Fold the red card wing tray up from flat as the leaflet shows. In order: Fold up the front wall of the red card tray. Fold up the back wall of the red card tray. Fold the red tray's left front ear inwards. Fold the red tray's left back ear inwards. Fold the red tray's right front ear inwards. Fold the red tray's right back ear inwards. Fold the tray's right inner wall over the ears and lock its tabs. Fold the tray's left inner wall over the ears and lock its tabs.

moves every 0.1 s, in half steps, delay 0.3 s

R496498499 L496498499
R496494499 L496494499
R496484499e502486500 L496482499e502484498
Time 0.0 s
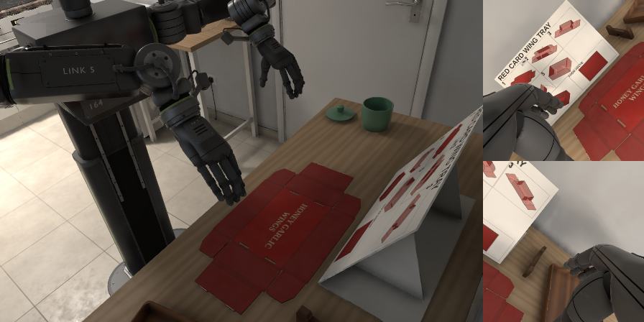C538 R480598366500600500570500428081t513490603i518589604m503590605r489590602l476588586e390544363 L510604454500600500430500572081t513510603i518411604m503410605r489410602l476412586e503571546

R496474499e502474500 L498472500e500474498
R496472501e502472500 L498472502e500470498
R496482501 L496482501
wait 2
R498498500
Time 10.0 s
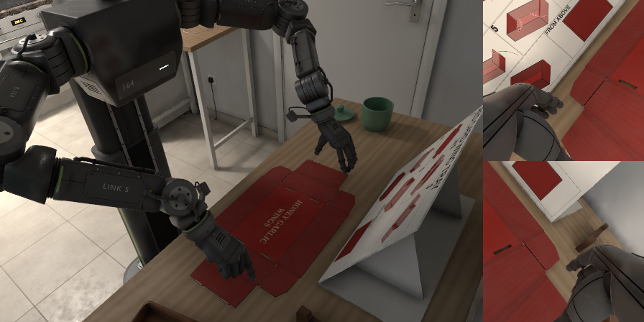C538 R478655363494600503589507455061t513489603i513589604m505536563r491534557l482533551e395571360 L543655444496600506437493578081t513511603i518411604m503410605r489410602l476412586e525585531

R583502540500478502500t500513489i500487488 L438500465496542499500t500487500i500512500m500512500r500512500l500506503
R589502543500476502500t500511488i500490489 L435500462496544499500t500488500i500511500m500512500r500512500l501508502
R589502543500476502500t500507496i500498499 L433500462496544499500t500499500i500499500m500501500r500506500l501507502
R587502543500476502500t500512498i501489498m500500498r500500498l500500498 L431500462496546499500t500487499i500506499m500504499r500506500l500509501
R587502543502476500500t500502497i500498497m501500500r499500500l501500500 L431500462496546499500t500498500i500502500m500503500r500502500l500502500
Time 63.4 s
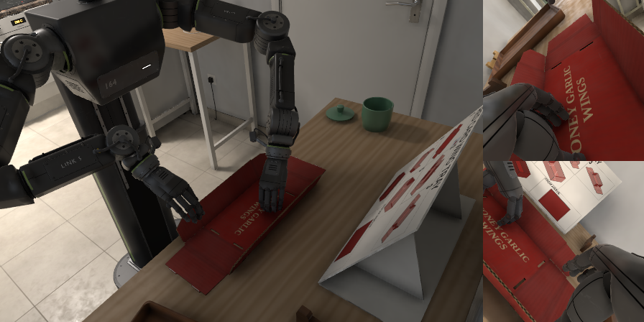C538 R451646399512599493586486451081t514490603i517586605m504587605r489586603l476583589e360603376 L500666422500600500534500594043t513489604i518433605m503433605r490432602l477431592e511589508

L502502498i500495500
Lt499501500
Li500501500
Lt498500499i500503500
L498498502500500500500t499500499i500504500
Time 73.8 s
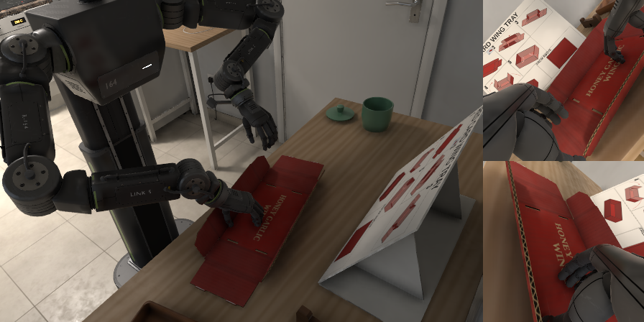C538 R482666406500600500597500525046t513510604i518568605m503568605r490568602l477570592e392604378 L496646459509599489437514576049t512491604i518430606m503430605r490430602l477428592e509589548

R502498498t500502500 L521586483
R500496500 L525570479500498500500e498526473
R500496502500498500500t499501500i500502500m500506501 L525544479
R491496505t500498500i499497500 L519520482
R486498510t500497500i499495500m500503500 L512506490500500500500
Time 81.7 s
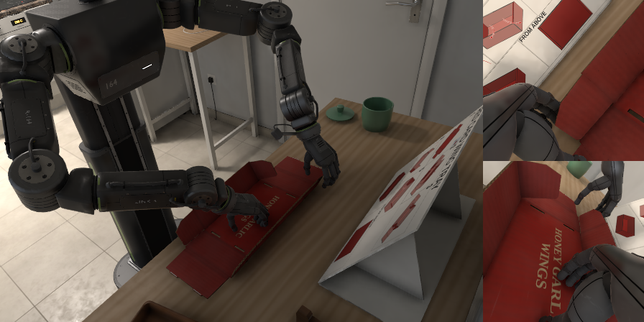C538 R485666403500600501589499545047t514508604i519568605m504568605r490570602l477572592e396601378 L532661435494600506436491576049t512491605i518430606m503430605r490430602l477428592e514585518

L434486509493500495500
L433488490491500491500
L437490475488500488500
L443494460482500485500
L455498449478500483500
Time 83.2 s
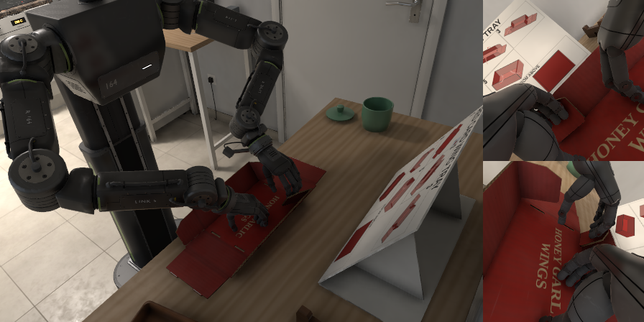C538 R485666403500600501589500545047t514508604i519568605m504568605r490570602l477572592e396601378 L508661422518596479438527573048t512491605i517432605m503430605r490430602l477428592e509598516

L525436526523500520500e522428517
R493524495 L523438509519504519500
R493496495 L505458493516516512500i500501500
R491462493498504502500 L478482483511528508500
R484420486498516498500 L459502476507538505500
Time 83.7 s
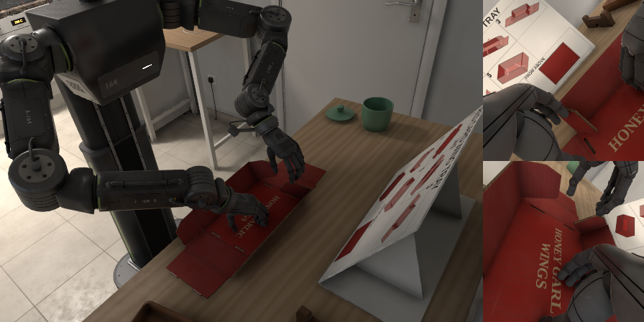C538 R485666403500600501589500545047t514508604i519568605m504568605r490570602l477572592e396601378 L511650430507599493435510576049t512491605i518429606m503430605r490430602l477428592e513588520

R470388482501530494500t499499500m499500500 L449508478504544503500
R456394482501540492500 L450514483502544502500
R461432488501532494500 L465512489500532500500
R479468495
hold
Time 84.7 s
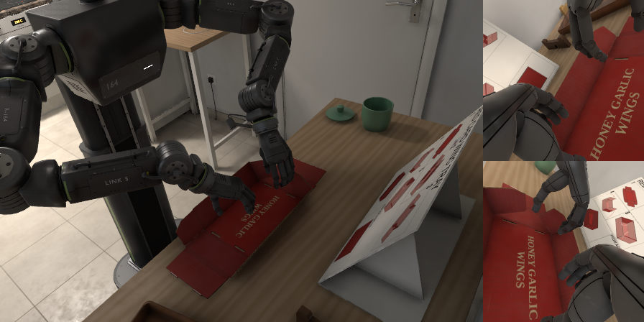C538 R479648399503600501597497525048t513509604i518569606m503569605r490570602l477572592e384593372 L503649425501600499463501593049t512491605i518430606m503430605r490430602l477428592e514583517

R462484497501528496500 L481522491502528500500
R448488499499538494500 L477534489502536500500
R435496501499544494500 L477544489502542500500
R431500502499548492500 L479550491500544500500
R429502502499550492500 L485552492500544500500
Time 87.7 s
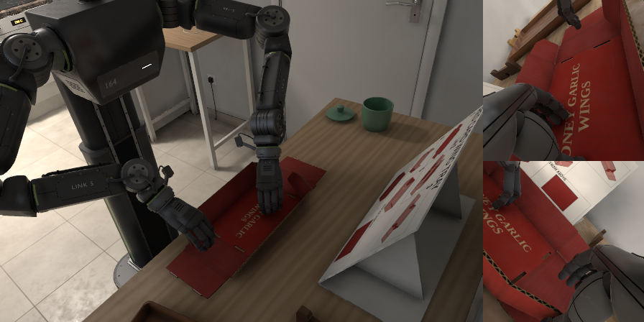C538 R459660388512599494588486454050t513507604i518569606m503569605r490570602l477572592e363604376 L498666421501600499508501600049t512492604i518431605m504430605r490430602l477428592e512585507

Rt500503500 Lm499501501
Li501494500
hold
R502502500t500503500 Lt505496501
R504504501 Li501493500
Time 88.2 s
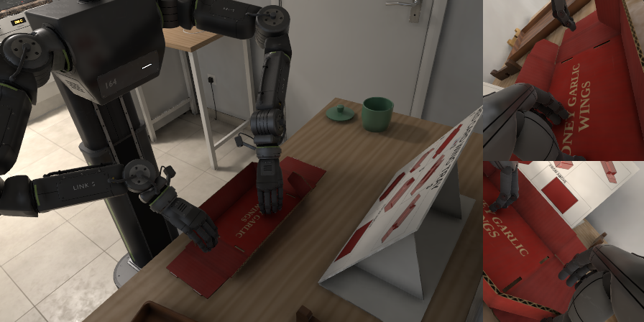C538 R460659388513599494588486456049t513508604i518569606m503569605r490570602l477572592e364603375 L498666421501600499509501600049t512492604i518431605m504430605r490430602l477428592e512585507

hold
hold
Lt502495500i500501500m500501500
Lt502489499i499507500m500503500
Lt502481497i499511499m500505499
R506500499 Lt502478497i499512499
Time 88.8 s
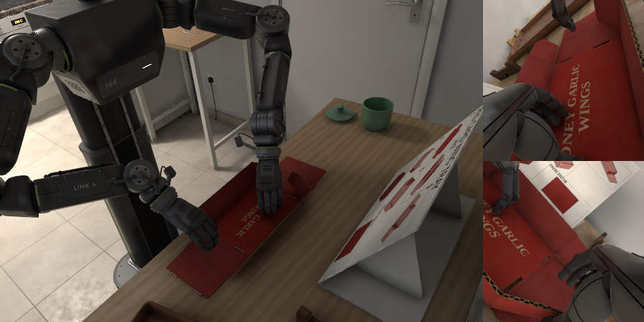C538 R460659388513599494588486455048t512509604i518569606m503569605r490570602l477572592e365604376 L497666420501600500509500600051t512492605i518427605m503430605r490430602l477428592e512585506

R526494502500494500500 Lt502480498
R548488505500488500500t501502500 Lt503485499i500510500m500500501
R562484517500484500500 Lt503489500i500509500m500498501
R564482529500484502500e559500498 Lt502492500i500507500
R559486543503484508500e567498499 Lt502494500i500506500m500497500
R549494552505484519500t502502500 Lt502495500i500505500
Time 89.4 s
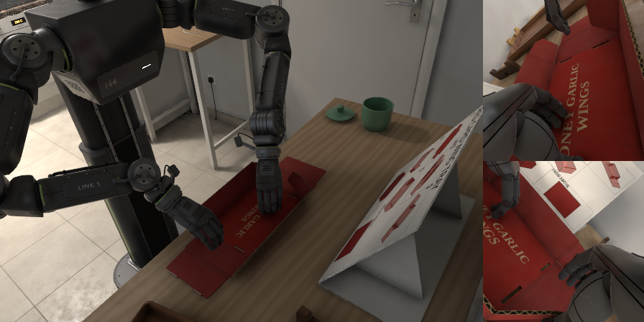C538 R463659388513599494590486458048t512509604i518569606m503569605r490570602l477572592e367604375 L497666421500600500508500600047t510491604i517427605m503435604r490430602l477428592e512585507

R538502558510484528500 Lt502496501i500504501m500496501
R530508559512486532500
R519518561511486536500 Lt502496501i500503501
R510520556511488536500t502500500 Lt502497500
R505510523505494521500 Li500502500
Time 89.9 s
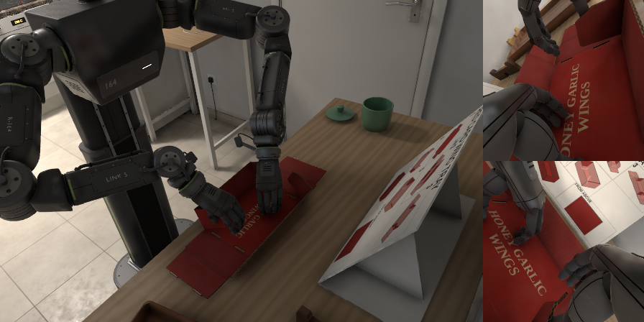C538 R475657398503600499595497469047t512510604i518569606m503569605r490570602l477572592e381604376 L497666420500600500508500600049t511492604i518429605m503433604r490430602l477428592e512585506

R500494484500502500500
R493486450495510481500t501499500
R481486433492514471500
R468494427490518468500
R458500429490520472500t499499500e415496488
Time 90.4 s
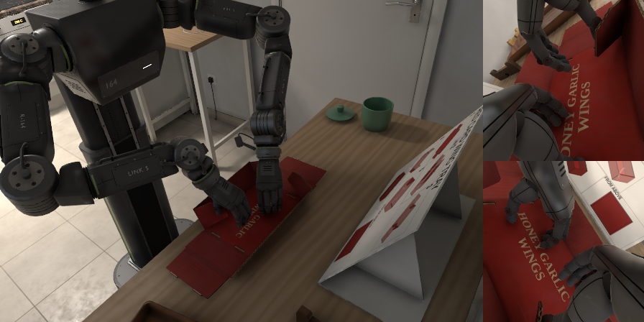C538 R476658404488599503596512474046t514510604i518569606m503569605r490570602l477572592e391603377 L497666420500600499508501600049t511492604i518429605m504433605r490430602l477428592e512585507

R454506429494518483500e427488487
R455510423499516496500e441480488 Lt502498501
R457514419501512504500e453478489
R462514414503510508500e465474489
R484514403504512513500
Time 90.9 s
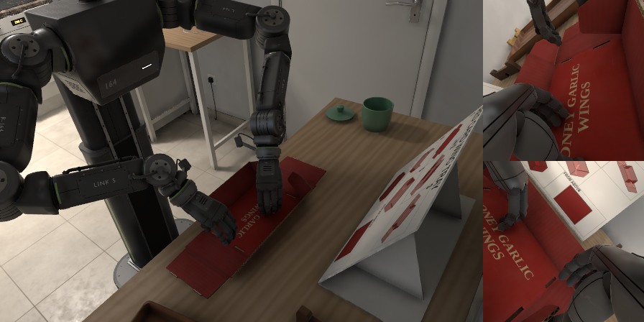C538 R469657389507600498592493462047t513509604i518569606m503569605r490570602l477572592e376602375 L497666420500600499508501600049t511492604i518429605m503433605r490430602l477428592e512585507

R512512389508514517500
R547510396510514518500
R572508421508510515500
R582508479505506511500
R572508533
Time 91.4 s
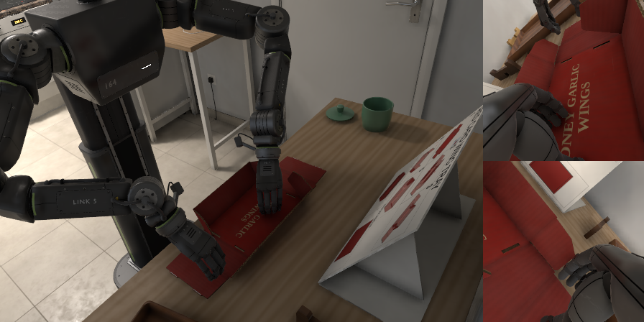C538 R464660371500600500589500455048t513509604i518569606m503569605r490570602l477572592e371598372 L497666420500600500508500600049t511493604i518429605m503433605r490430602l477428592e512585507

R528502557
R484494556e482500497
R454490550498500498500e455492489
R450488551499500496500
R463488559499500494500
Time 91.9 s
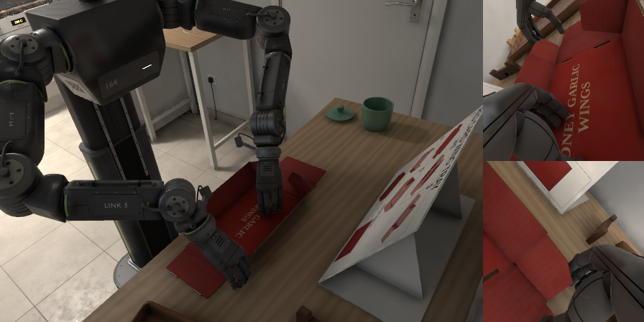C538 R476661368493600504587508451048t513509604i518569606m503569605r490570602l477572592e386599374 L497666420500600500508500600049t511493604i518429605m503433605r490430602l477428592e512585506

R478488566497500492500
R496488568494500489500
R512488568490500484500
R527492563489500480500i500500499
R538496556487498476500
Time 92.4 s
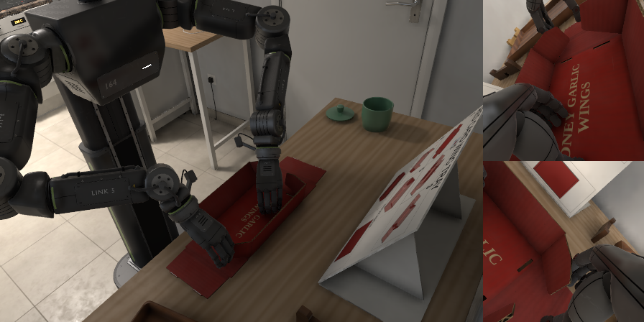C538 R468659380497600502587504450048t513509604i518570606m503569605r490570602l477572592e377599373 L497666420500600500508500600049t511493604i518429605m503433605r490430602l477428592e512585507

R546502545487498476500
R551508536487500476500
R555514524487500478500
R553518514487500480500i501500501
R528502502495500491500e517506507
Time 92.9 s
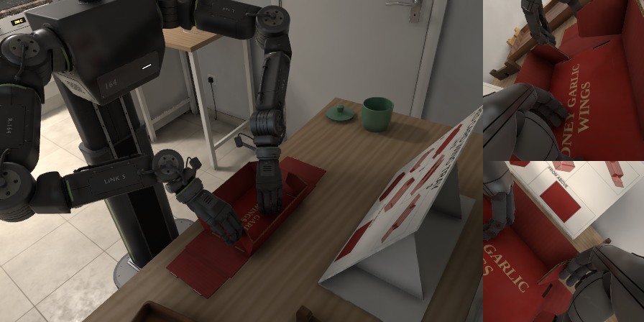C538 R475657391512599493586486451048t513509604i517570605m503569605r490570602l477572592e380605376 L497666420500600500508500600049t511493604i518429605m503433605r490430602l477428592e512585506

R497480493503500507500
R477456480510500518500
R471444474513500524500i500501500
R482438469515500524500
R496436471513500522500
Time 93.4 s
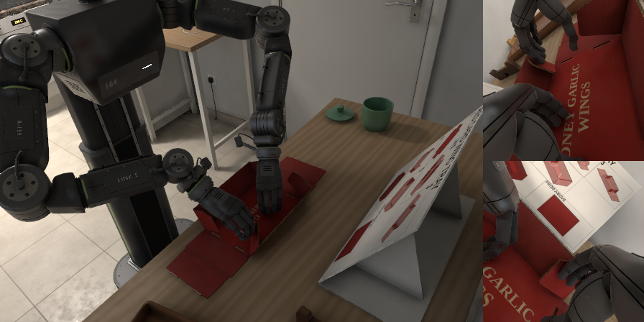C538 R481657392518598489585479452048t513509604i518569606m503569605r490570602l477572592e384609379 L497666420500600500508500600049t511493604i518429605m503433605r490430602l477428592e512585506

R503452480510500516500
hold
hold
hold
hold
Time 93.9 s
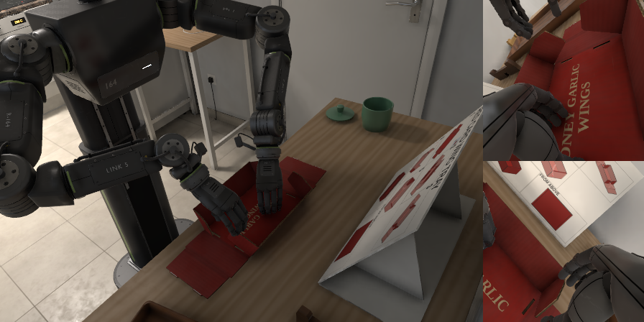C538 R477646388505600497587494450048t513509604i518570606m503569605r490570602l477572592e384599374 L497666420500600500508500600049t511493604i518429605m503433605r490430602l477428592e512585506

hold
hold
Rt500499500i499502500m500499499
Rt500494501i498507501m501487494r500492498l501497500
Rt500487500i497513500m501475481r500476488l503482498
Rt500484499i496515498m502472469r502466469l505464483
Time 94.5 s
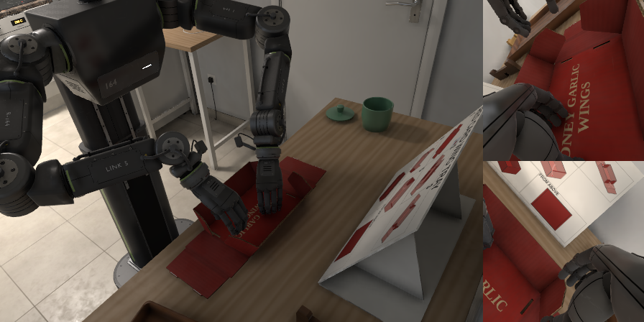C538 R478645387504600498587496450048t513509604i518570606m503569605r490570602l477572592e384598374 L497666420500600500508500600049t511493604i518429605m503433605r490430602l477428592e512585506

Rt500487498i497511497m502482469r502475462l504466466
Ri498506498r502489469l501482465
Rm500498492l502497477
Rm500499495r500500493l501500492
Rm500500496l501501496
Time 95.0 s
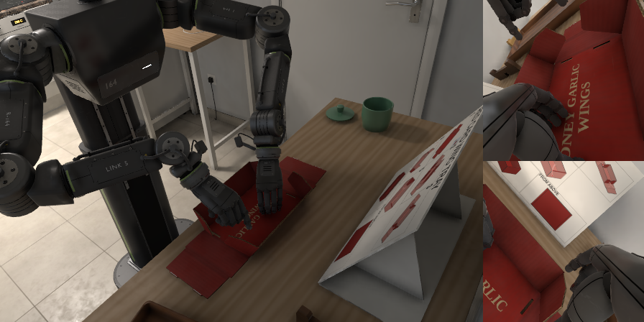C538 R478645387504600498587496450058t512492604i513588604m505537570r491534566l481532566e384598374 L497666420500600500508500600049t511493604i518429605m503433605r490430602l477428592e512585506

Rt500505501i500495501l500501498 L501528506
R489502494502508502500t501510499i500488497 L505504509500494500500t502501501i500498501m500494501r500496500l500497499
R476502486503520505500t500513494i500483489 L506472511500488500500t502510501i500490501m500486501r500490501l500491497
R462502482505530507500t500514487i500486487 L511438508496476499500t502517500i500484500m500480501r500486500l500489496
R456500482505536505500t500510489i500496494e482494495 L512408498488466500500t501516498i499488499m500483500r500485499l500488495
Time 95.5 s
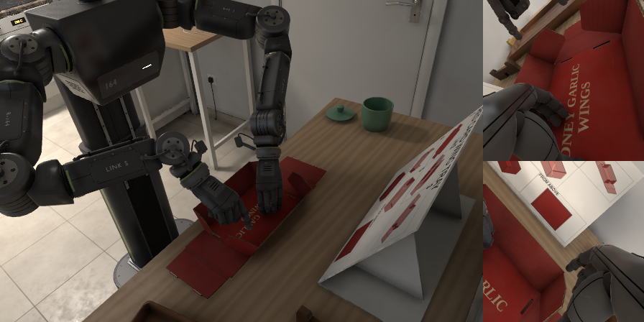C538 R477645387504600498587496450056t512493604i513586604m505537563r492534555l482533550e384598374 L497666420500600500508500600049t511492604i518429605m503433605r490430602l477428592e512585506

R450500483505538505500t500503494i500497497e483486493 L523404483484458498500t500509498i500493498
R450502483505538505500t500503497e485478490 L539418469484454498500i500497499
R452504481505536507500t500504500i501496499m500500499e490472488 L557444456490452499500r500498500
R455506477505536507500t500500499i500500499m499500500e490472488 L568470449494452499500
R455508477505536507500t500500499i500501500m500500501e492468489 L568494451498452500500
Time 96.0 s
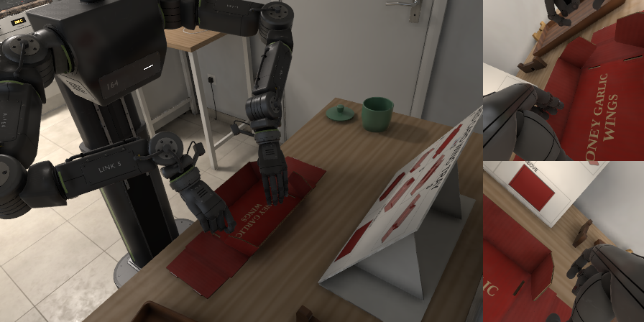C538 R470646383500600502574501432031t513509592i513569592m505537563r492534555l482533550e381598373 L501653419501600494488506599081t513510603i518412605m503411606r489411602l477413586e513584513

R454510479505538507500m500500501e494462487 L558510462498452498500
R454514481507538505500e496460487 L544530478500452498500
R454520481507538505500e496460487 L531550492500454498500
R456526480507536505500m500500499e495472491 L520566501500464498500
R458534480507536505500e495484495 L509574505500476498500
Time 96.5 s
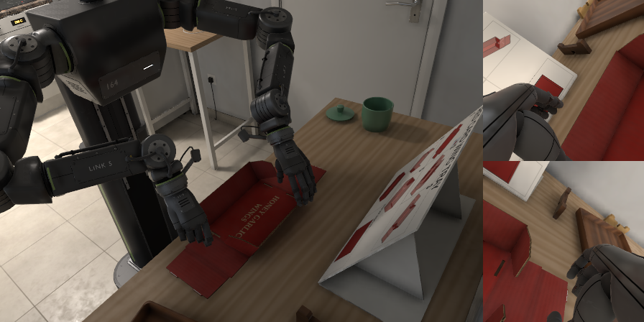C538 R460647379497600506553507416029t513511590i513568591m505537563r492534555l482533550e378591370 L514649410504600492455509589081t513511603i518411604m503410605r489410602l477413586e512585507

R459540478508536503500e494490497 L501570506
R458544480508536503500e496496499 L497560506
R458544480508536503500e498492498 L495548505498498500500
R460542480508536503500e500492498 L495538503
R470532486504528503500e502494498 L497526504
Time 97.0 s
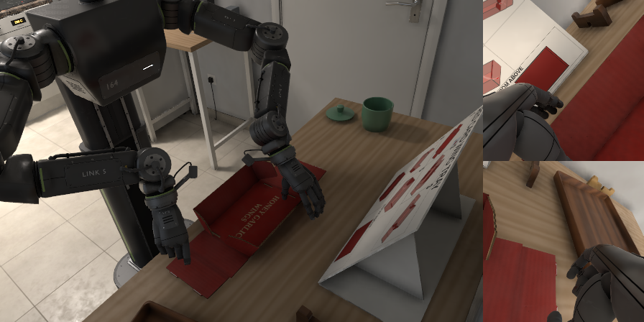C538 R452654375497599513529513405029t513511590i513568592m505537562r492534555l482533550e376586369 L517662410505600494438508578081t513511603i518411604m503410605r489410602l477413586e508594503

hold
hold
R500502500 Lt502499501
hold
R500500502500500500500
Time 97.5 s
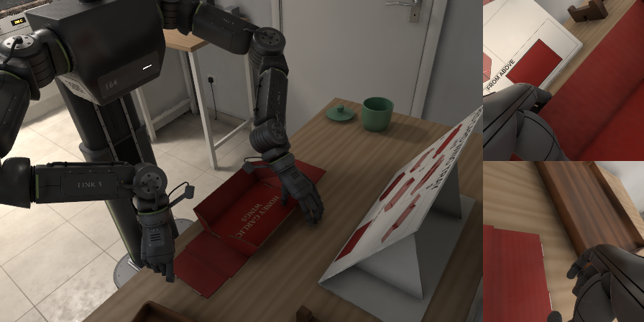C538 R445661371499599517510517402029t513511590i513568592m505537562r492534555l482533550e376585368 L517666409505600494438508578081t511511603i518411604m503410605r489410602l477413586e506597501

R502508502502500500500 L499516506t503498501
R504532503e518498501
R506552503504500501500e526508504 Lt503497501
R504552503e524508503 L499518504
R503540505e516514504 Lt503497501
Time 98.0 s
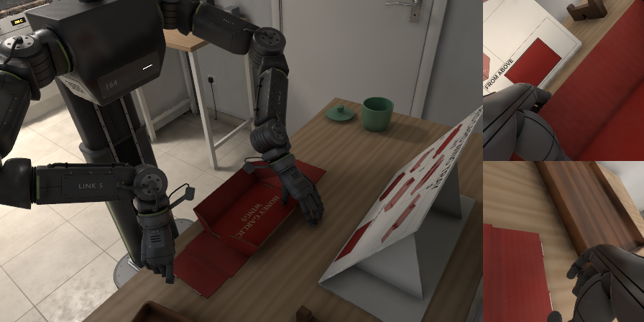C538 R445661371498599517509517402029t513511590i513568592m505537562r492534555l482533550e376585368 L517666409504600495438507578081t511512603i518411604m503410605r489410602l477413586e506597501

R507522509
R512512518 Lt504496502
R519510525e526502504 Lt504496502
R519504525e528500504
R514498518i500501503e520490501
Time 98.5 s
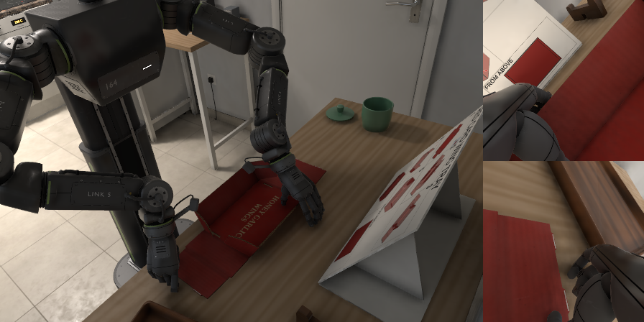C538 R446669372499598518509518402028t513511590i513567590m505537562r492534555l482533550e380586369 L517666409504600495438506578081t511512603i518411604m503410605r489410602l477413586e506597501

R506488511e512482498 Lt505496502
R505480509e509474495 Lt505495502
R507466509i500498502e507462493
R510446512504498501500e513450494 L499516506
R508448511506498501500i501495500e511444494 Lt506494502
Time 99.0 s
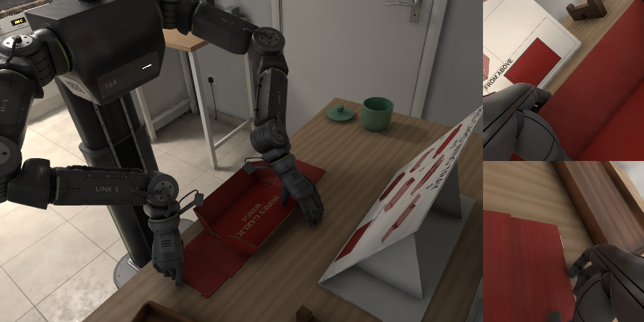C538 R448669375499598518509518402030t513511590i513570592m505537562r492534555l482533550e383585369 L517666409504600495438506578081t511512603i518411604m503410605r489410602l477413586e506597501

R502482500512498502500i501494499e505470497
R494524489514498502500e498498500 Lt507494502
R486548482512500502500i501493498e492516501
R488548486510500501500e496518501 Lt506493502
R498530500
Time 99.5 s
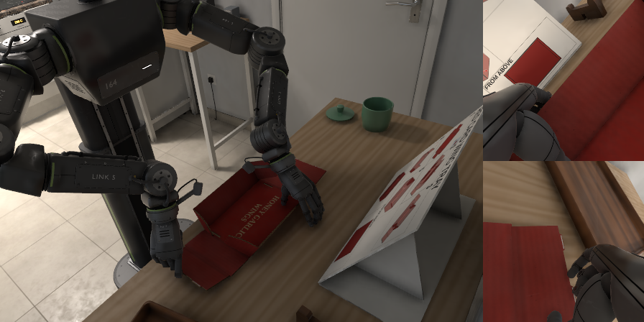C538 R449662376498598521509521403030t513511590i512571593m505537562r492534555l482533550e385577368 L517666409504600495438506578081t512512603i518411604m503410605r489410602l477413586e506597501

R508504513500498500500i500499499
R515472522496496499500i500502500
R518448527490494499500i500502500 Lt506492503
R524424532484492498500i500499500e512462498
R527414540480486497500e524446499 L497516504495504495500
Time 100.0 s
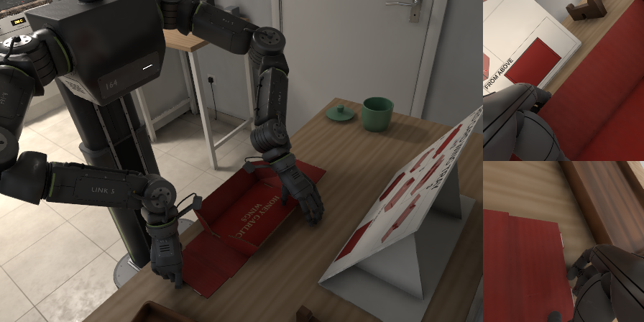C538 R448668374497596527509527404028t513511590i513567591m505537562r492534555l482533550e385579368 L517666410504600495438506578081t512512603i518411604m503410605r489410602l477413586e506597501

R529414551482480495500i501494500e534436503 L494514501491518493500t508492503
R530420559486472498500e541428508 L490514499487530492500t509492503
R529430563488466498500i501493500e539436510 L486512498485538492500
R529442567488464498500i501493499e541448512 L482512497485542492500
R529456569488464496500e546458517 L480512499485544492500t506491503
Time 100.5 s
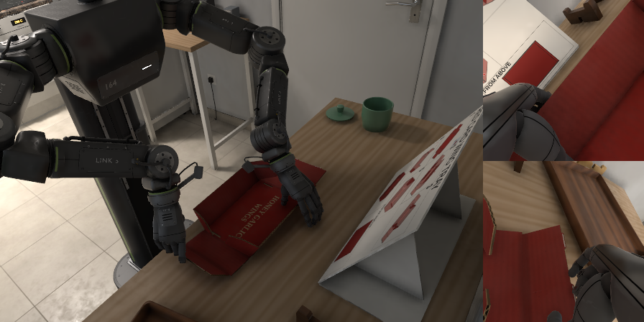C538 R452653380498599516517516403030t513511590i512571592m505537562r492534555l482533550e388571368 L516666409505600494442508581081t512511603i518411604m503410605r489410602l477413586e506596501

R531472567488462496500e555460522 L480512499483544491500
R535486566487460494500e559470525 L482512499483544493500
R536498562487458492500 L482514501482544495500t505492503
R533510553485458490500i500499500 L482514501482544495500t504492502
R527520540485458490500i500500501 L481514503482544497500t503492502
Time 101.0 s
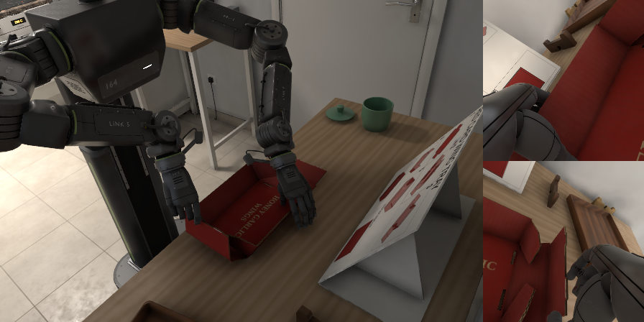C538 R458643393497600506542507409027t513511590i513565591m505537562r492534555l482533550e397560371 L513665408505599485469516594081t514511603i518411604m503410605r489410602l477413586e509593504

R517528525485460490500i500501501 L481514503482546497500t502493502
R508530513489466490500 L483512504482540499500t501494502i500501500
Ri500502500e493524495 L490514503486528500500t502494502
hold
Ri500502501 Lt501494502
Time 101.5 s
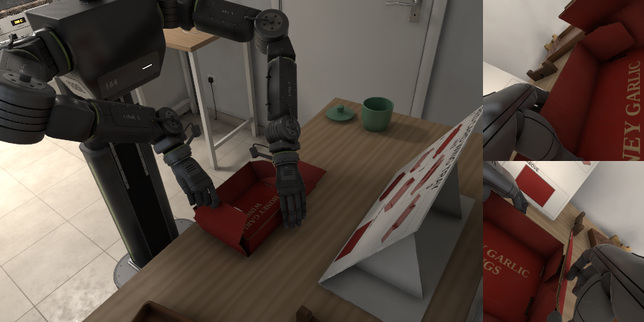C538 R464646402504600495566494425027t513511590i513565591m505537562r492534555l482533550e406561374 L509664408500597476499524597081t516509603i518410604m503410605r489410602l477413586e510586502

R502502500500498500500 Lt499494501
Ri500502501 Li501500500
Lt498494501
R502502500500500500500 Lt497494502
Li501501501
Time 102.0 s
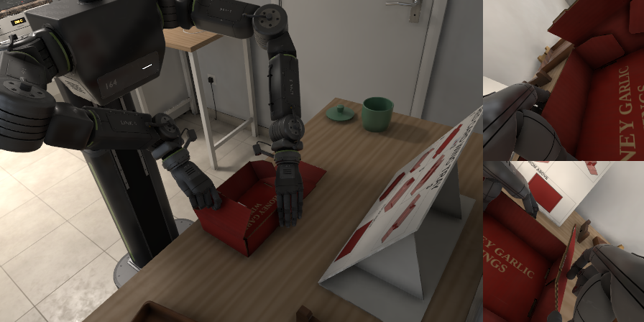C538 R464648402506600494571491430028t513511590i513567591m505537562r492534555l482533550e405563373 L508663408498597475507525596081t516510604i517411604m503410605r489410602l477413586e510582500

Ri500500499 Lt496495502i501503501
Rt500499502i500501503m500500502 L500520500i500504501
Rt501495508i500507510m499502514r500499505l500500501 Lt495495501i500505501
Rt501488512i502515513m499514531r499504527l502497514
Rt500483510i502517508m499540538r498530545l499512535 Lt495495501i500503501
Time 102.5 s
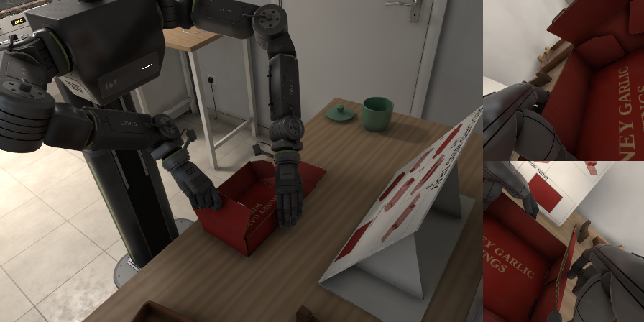C538 R464648402507600494571491430028t513511590i513568591m505537562r492534555l482533550e404564373 L508664408498597475507525596081t516510604i518411604m503410605r489410602l477413586e510582500

Rt499485505i502512503m499548527r499549538l494542537 Lt494495501
Rt500492501i503503501m499532510r499547518l493553520 L502520500492502499500i500503501
Rt499496499i505502500m500516500r499525502l495539501 Li500503501
Ri505502500m500508500r500513498l499518494 Lt493495501
Rm500506500r500507499l500507496
